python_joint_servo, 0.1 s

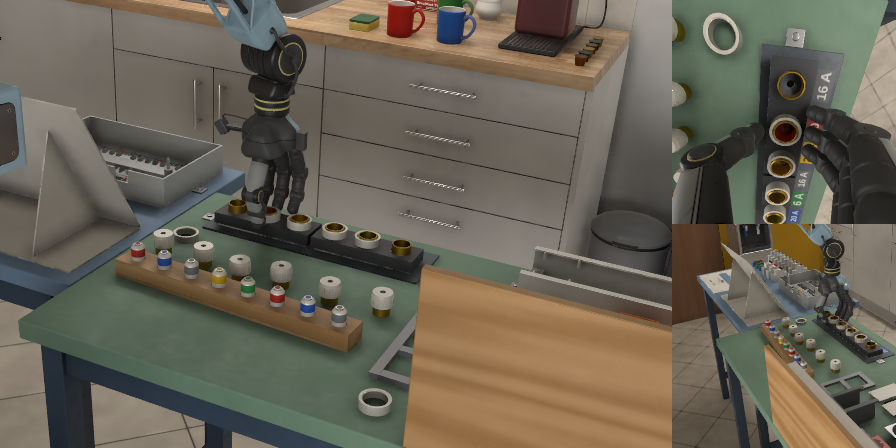R joints -14 75 -17 71 27 38 -22, 853 61 52, 0 1 -100, 99 16 0, 54, tips 0 -39 176, 30 38 178, 0 38 178, -30 38 178. Torso joints 784. Camera -410 -792 742, 79 45 -43, 51 -86 5
arm.servo_j([-0.245, 1.301, -0.294, 1.238, 0.478, 0.670, -0.385])
arm.gripper.move(0.054)
arm.move_thumb(0.000, -0.039, 0.176)
arm.move_index(0.030, 0.038, 0.178)
arm.move_middle(0.000, 0.038, 0.178)
arm.move_ring(-0.030, 0.038, 0.178)
torso.move(0.784)

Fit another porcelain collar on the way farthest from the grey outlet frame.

arm.servo_j([-0.248, 1.274, -0.293, 1.261, 0.470, 0.674, -0.395])
arm.move_index(0.030, 0.037, 0.178)
arm.move_ring(-0.030, 0.039, 0.178)
